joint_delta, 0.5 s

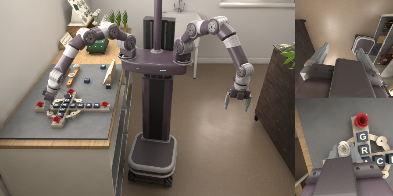R joints 35 51 26 58 -35 31 73, 490 -568 93, 8 -42 -91, -98 -18 0, 38. L joints 43 36 21 78 0 45 -43, 398 503 160, 0 0 -100, 0 -100 0, 94. Torso joints 822. Base. Camera 1554 223 932, -82 -15 -55, -18 98 0

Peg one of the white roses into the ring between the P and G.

R501517502488493494507499 B500500500
